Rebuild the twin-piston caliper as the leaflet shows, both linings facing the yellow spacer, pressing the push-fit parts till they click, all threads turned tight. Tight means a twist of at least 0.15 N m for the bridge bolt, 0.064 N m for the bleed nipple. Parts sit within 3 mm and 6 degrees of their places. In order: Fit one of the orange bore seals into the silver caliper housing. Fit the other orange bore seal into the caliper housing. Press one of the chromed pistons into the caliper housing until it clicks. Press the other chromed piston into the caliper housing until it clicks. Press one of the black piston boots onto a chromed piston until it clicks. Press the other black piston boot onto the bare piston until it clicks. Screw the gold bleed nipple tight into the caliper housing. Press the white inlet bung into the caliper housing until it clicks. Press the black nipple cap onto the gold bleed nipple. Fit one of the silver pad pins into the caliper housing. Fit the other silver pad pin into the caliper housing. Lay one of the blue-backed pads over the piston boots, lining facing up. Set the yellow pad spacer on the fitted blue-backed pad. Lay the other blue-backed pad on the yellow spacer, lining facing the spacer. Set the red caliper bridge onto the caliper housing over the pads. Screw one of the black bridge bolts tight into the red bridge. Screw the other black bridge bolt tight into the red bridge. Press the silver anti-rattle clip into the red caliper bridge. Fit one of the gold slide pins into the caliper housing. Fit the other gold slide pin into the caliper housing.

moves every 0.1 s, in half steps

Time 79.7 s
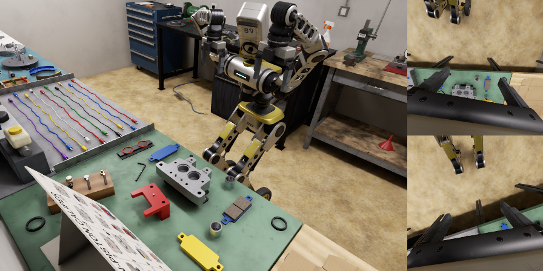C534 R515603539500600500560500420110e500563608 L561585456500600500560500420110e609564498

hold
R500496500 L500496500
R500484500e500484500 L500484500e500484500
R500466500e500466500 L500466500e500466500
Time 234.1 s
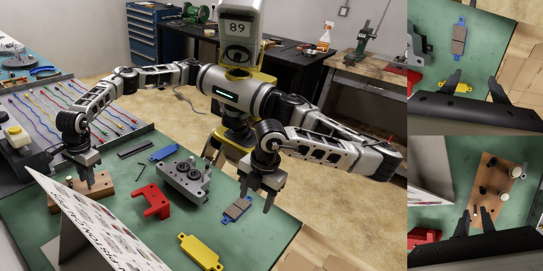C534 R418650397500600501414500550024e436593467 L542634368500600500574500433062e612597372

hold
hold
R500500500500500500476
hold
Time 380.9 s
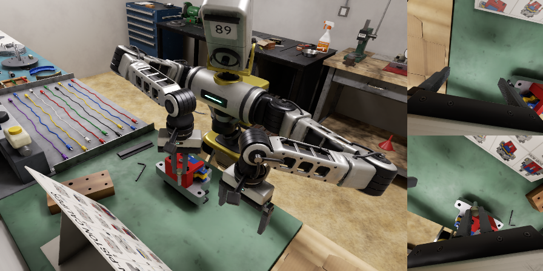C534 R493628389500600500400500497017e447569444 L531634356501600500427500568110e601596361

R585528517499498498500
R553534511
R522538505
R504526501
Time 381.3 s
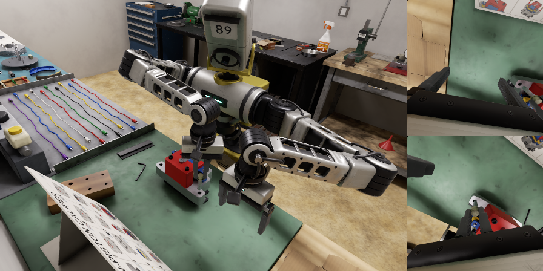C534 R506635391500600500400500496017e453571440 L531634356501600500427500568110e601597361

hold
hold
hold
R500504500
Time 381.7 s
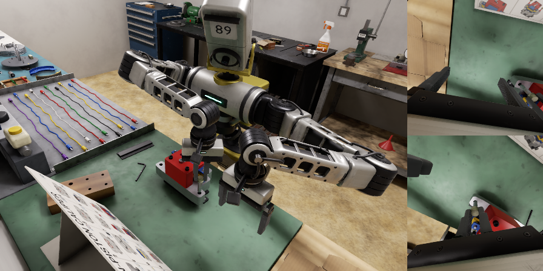C534 R506636391501600500400501496017e453571440 L531634356501600500427500568110e601596361

R500510500
R501514502
R500512500
R500510500
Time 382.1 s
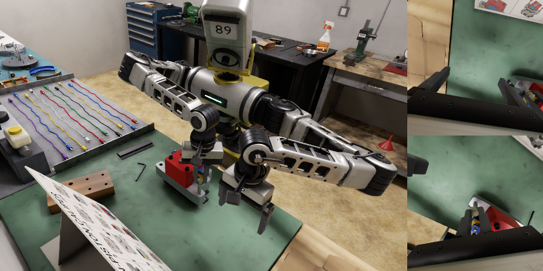C534 R506639391500600500400500496017e453572439 L531634356501600500427500568110e601597361

R500508500
hold
hold
hold
R500518500
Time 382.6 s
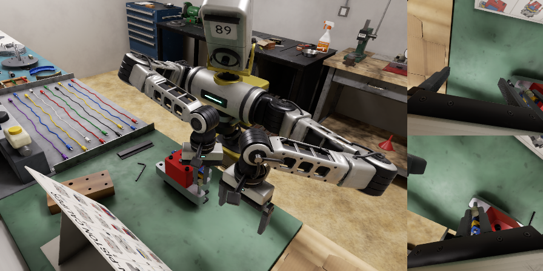C534 R506640392500600500400500496017e452573439 L531634356501600500427500568110e601597361

R500534500
R500542500
R500538500
R500528500
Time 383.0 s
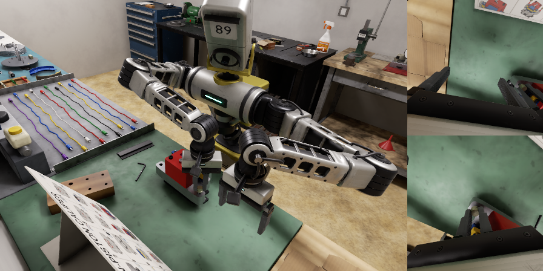C534 R506647392500600500400500496017e452577438 L531634356501600500427500568110e601597361

R500516500
R500508500
hold
hold
R500502500502500499510
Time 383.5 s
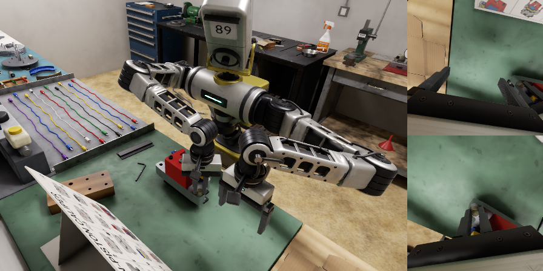C534 R506650392501600500400501496017e452578437 L531634356501600500427500568110e601596361

hold
R500502500500500500500
hold
hold
hold
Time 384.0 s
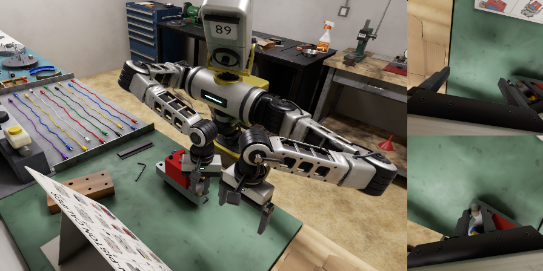C534 R506650392501600500400501496027e452578437 L531634356501600500427500568110e601597361

R496476499
R486452495
R458446488
R427454482
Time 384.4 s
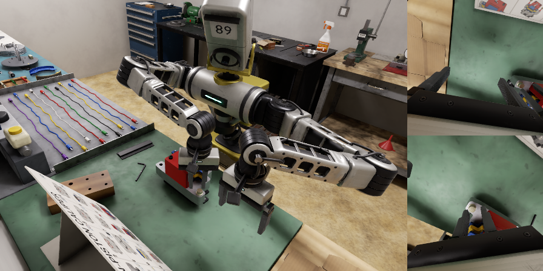C534 R502642390501600500400501496027e450575439 L531634356500600500427500568110e601596361

R406464479500502500500
R395474480
R390484483
R391490485
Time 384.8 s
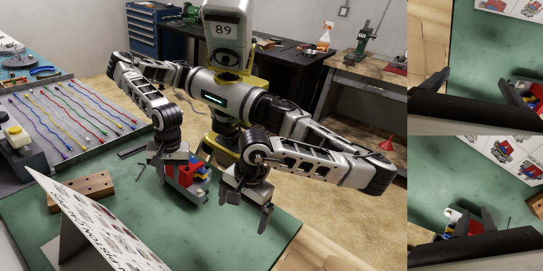C534 R480636386501600500400501497027e440574446 L531634356500600500427500568110e601597361

R390492490500502500500
R390494492
R389496496
R388498498501502502505
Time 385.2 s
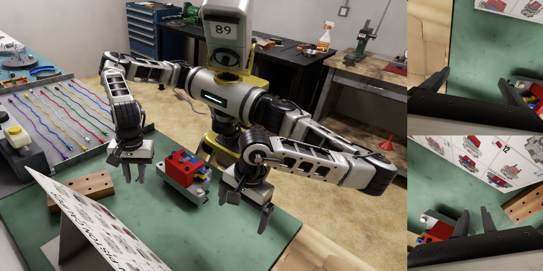C534 R459635385501600500400501498027e432577453 L531634356501600500427500568110e601597361

R389500502
R390502506
R389502511
R390502513
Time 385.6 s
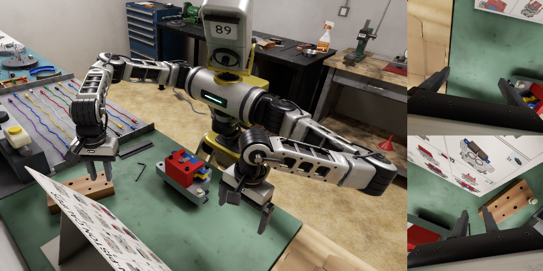C534 R432635386501600500400501499032e426580458 L531634356501600500427500568110e601597361

R391506516499502502500
R391506518
R392508522
R395512526500502500500
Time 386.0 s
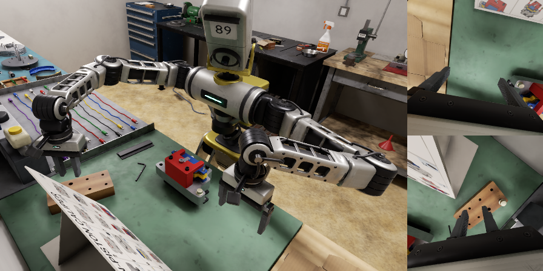C534 R409636390500600500400500500032e423583461 L531634356501600500427500568110e601596361

R401520526
R415526524
R446534516
R477536506
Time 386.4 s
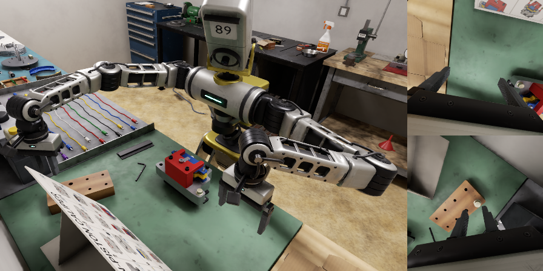C534 R392641395501600500400501501032e422588460 L531634356501600500427500568110e601597361

R494524502
hold
R500500500
hold
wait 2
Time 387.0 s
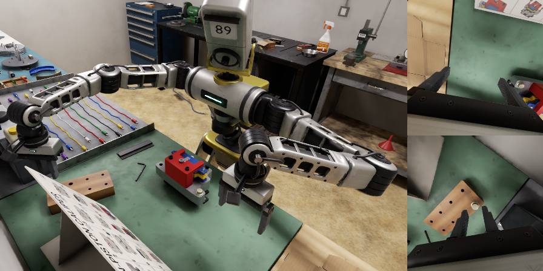C534 R390645396500600500400500500032e422590460 L531634356501600500427500568110e601597361

R499518498
R499534498
R500532500
R501520502
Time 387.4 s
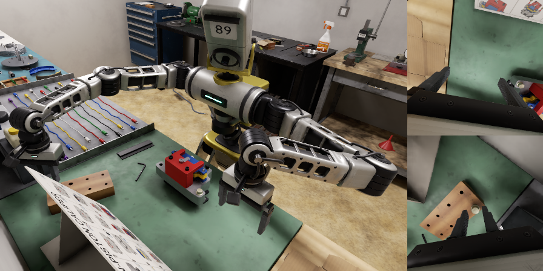C534 R390649395500600500400500500032e422592460 L531634356501600500427500568110e601597361

R500512500
R500512500
hold
hold
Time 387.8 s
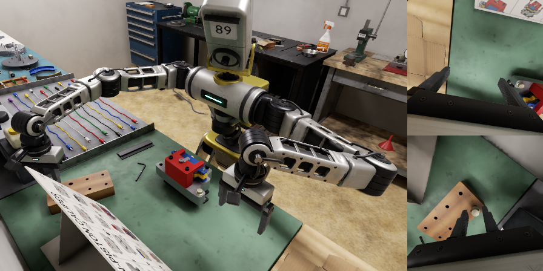C534 R390652395500600500400500500032e422593460 L531634356501600500427500568110e601597361

R500500500
R500500500500500500478
hold
hold
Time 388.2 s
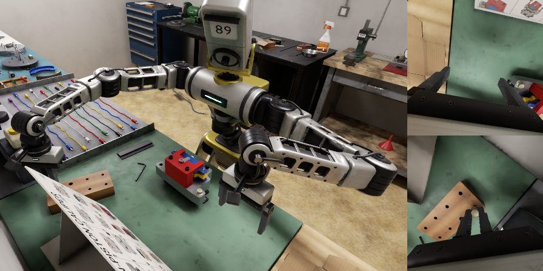C534 R390652395500600500400500500017e422593460 L531634356501600500427500568110e601597361

hold
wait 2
R500468500
R502436499
R513414503e502452508
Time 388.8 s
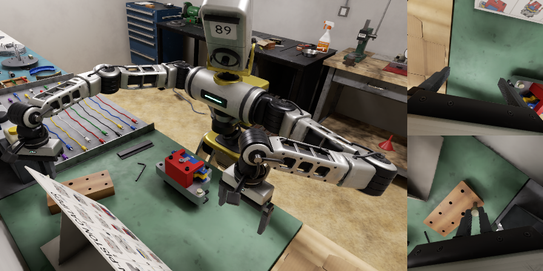C534 R390646395500600500400500501017e422590460 L531634356501600500427500568110e601596361

R527416509e497446521
R553432521
R580456529500498500500
R598476534
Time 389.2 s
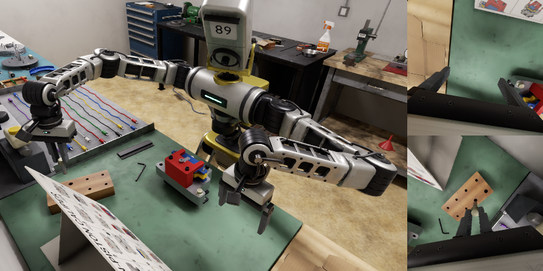C534 R404631400499600500400499500017e419580469 L531634356501600500427500568110e601597361

R607490536
R609498537501498498500
R609500537
R609500537
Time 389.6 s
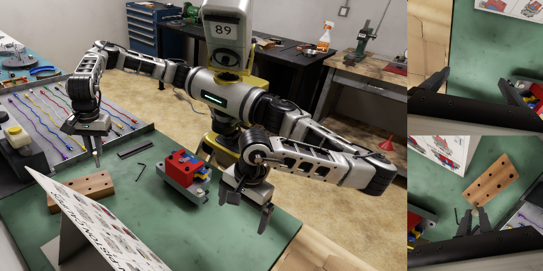C534 R427630408499600500400499499017e417575479 L531634356501600500427500568110e601597361

R609500536499498498500e502480514
R609498536e506478507
R609500537e510478497
R609500536500498500500
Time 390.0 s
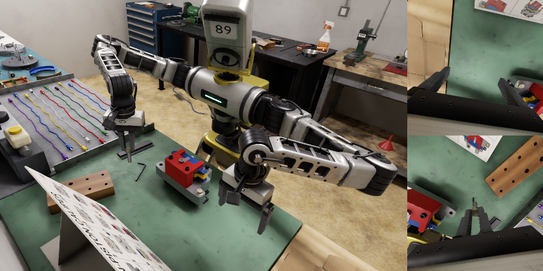C534 R447630415500600500400500498017e418571481 L531634356501600500427500568110e601596361

R609502536
R602506533501498498500
R586512529
R555524519
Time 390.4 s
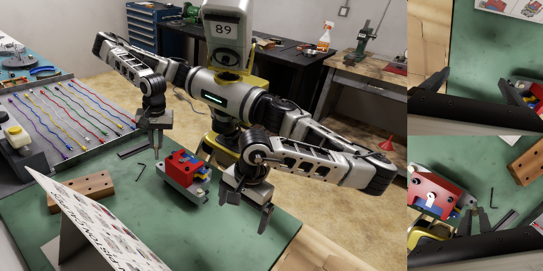C534 R468631422500600500400500496017e421567476 L531634356501600500427500568110e601596361

R525532508
R504524501
hold
R500500500
hold
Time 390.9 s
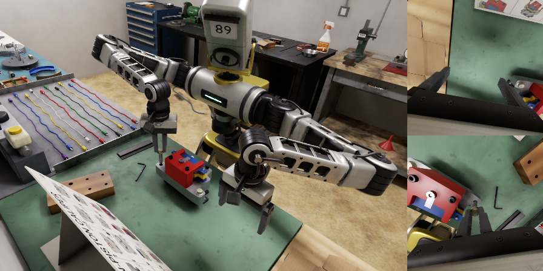C534 R472636423500600500400500496017e421569474 L531634356501600500427500568110e601596361

R500500500
R500506500
R500512500
R500512500
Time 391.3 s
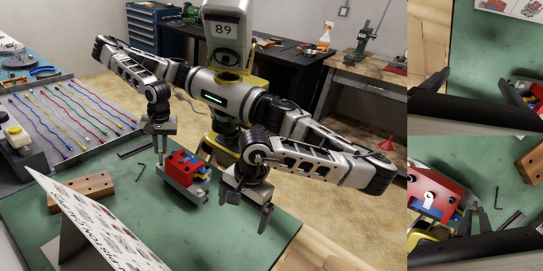C534 R472638423500600500400500496017e421569473 L531634356501600500427500568110e601596361

R500510500
R500510500
R500508500
R500504500
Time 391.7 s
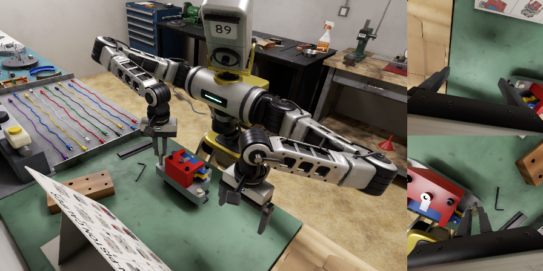C534 R472639423500600500400500496017e421570473 L531634356501600500427500568110e601596361

hold
R500500500
hold
R500502500
R500518500
R500534500e500508494
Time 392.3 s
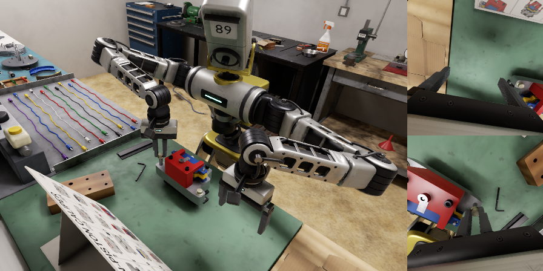C534 R472642423500600500400500496017e421571472 L531634356501600500427500568110e601596361

R500540500
R500538500
R500528500
R500516500
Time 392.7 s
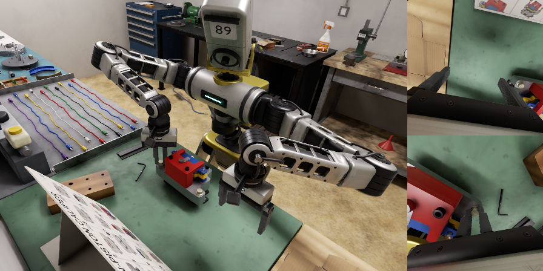C534 R472649423500600500400500496017e421574470 L531634356501600500427500568110e601597361

R500506500
hold
hold
R500502500500500500510
hold
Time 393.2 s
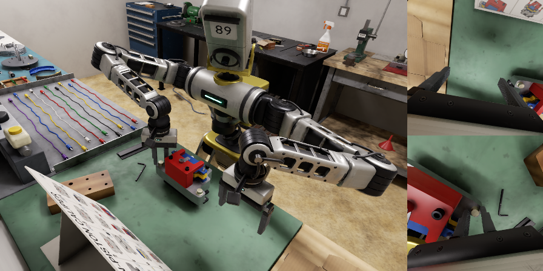C534 R472650423500600500400500496027e421575470 L531634356501600500427500568110e601597361

hold
hold
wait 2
R496474501
R488450503
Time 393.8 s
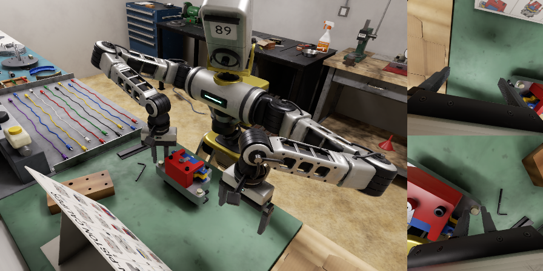C534 R471648423500600500400500496027e421574471 L531634356501600500427500568110e601597361

R463442510
R437446519
R417454532
R413462546500500500533
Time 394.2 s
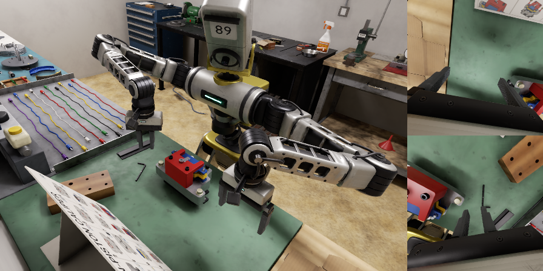C534 R457635428501600500400501496027e417572485 L531634356500600500427500568110e601597361

R419466561e482506604
R431468574e489508608
R446468585e496514611
R457470590
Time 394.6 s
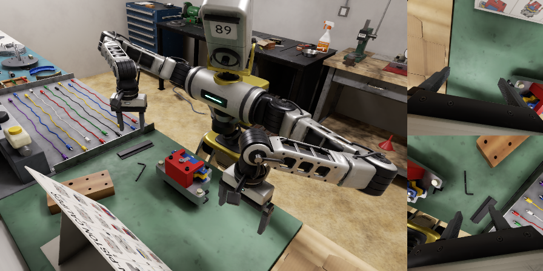C534 R444629442501600499400501496060e414574508 L531634356500600500427500568110e601596361

R472474582
R485480568
R494490539
hold
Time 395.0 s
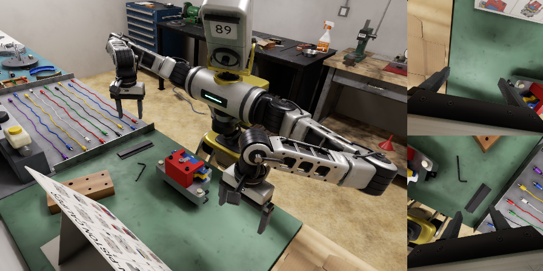C534 R440625457500600499400500496060e416579524 L531634356501600500427500568110e601596361

R500500500
R500500500
R503500497
R521500478
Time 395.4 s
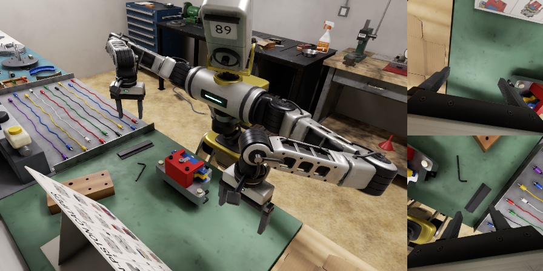C534 R440625456500600500400500496060e416579524 L531634356501600500427500568110e601596361

R544498455
R564498436e499450409
R573498425
R577498422
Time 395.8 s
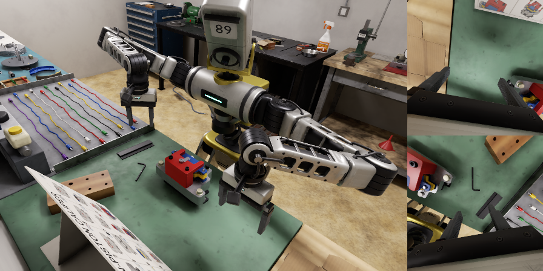C534 R455625442500600500400500496060e415570506 L531634356501600500427501568110e601596361

R579498421
R579498421e536464387
R580498419500500500464
R578496419
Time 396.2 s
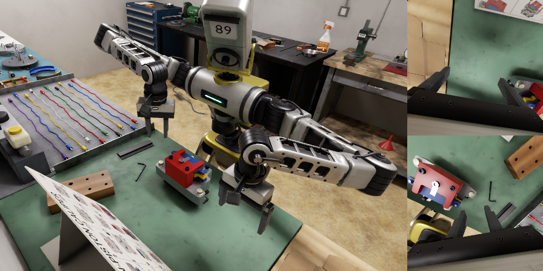C534 R471624425500600501400500496027e422562481 L531634356501600500427501568110e601596361

R578498419
R579498421
R577498422
R572504427
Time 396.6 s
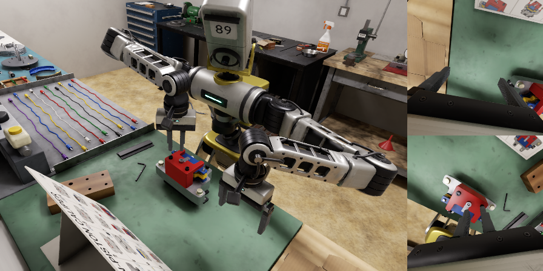C534 R488624408500600501400500496024e435560460 L531634356501600500427501568110e601596361

R564512436e562502438
R540522456
R517528479
R503520495
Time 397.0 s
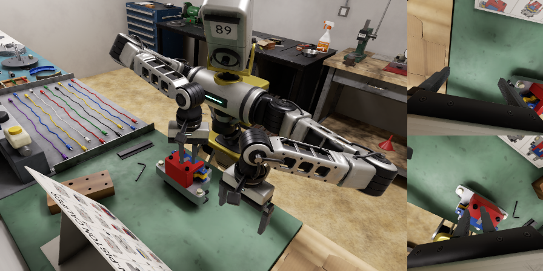C534 R496629400500600501400500496024e445562450 L531634356501600500427501568110e601596361

hold
hold
hold
hold
R499518498
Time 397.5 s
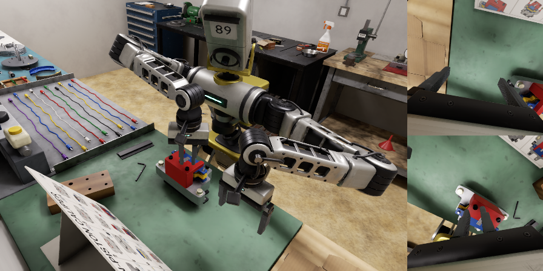C534 R495629400500600500400500496024e444562450 L531634356501600500427500568110e601596361

R500532500
R500532500
R500518500
R500508500
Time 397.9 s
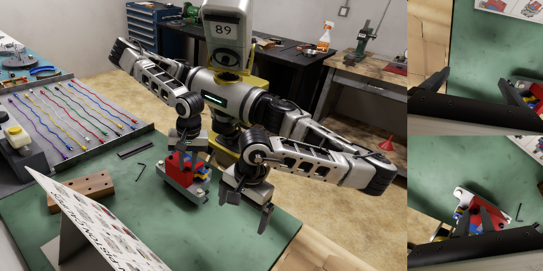C534 R495635400500600501400500496024e444565448 L531634356501600500427500568110e601596361

hold
hold
R500500500498500501476
hold
R500500500500500500500
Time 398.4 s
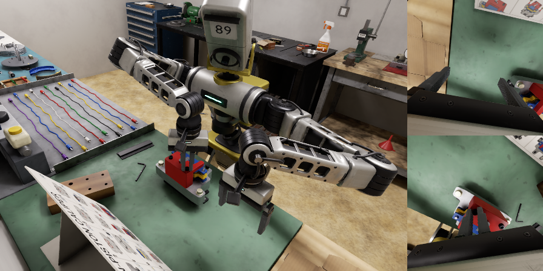C534 R495635400499600500400499496012e444564449 L531634356501600500427500568110e601596361

hold
hold
hold
R500500500500518500500
R500500500500534500500
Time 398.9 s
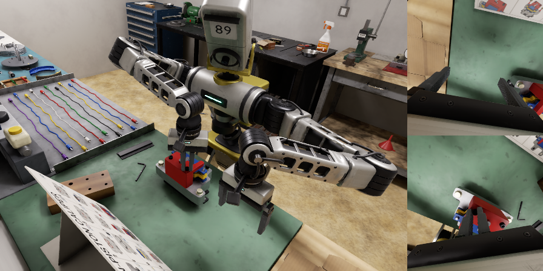C534 R495635400500600500400500501011e444564449 L531634356501600500427500568110e601596361

R500500500500526500500
hold
hold
R500500500500518500500
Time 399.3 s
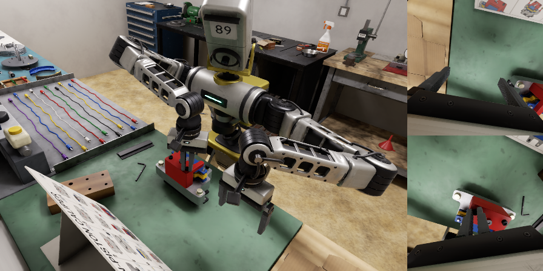C534 R495635400500600500401500514011e445563449 L531634356501600500427500568110e601596361

R500500500500534500500
R500500500500528500500
hold
hold
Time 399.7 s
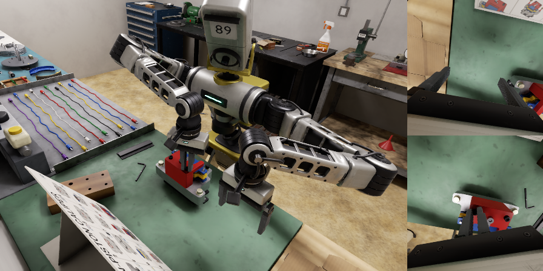C534 R495635400500600500404500529011e445562449 L531634356501600500427500568110e601596361

R500500500500502500511
hold
hold
hold
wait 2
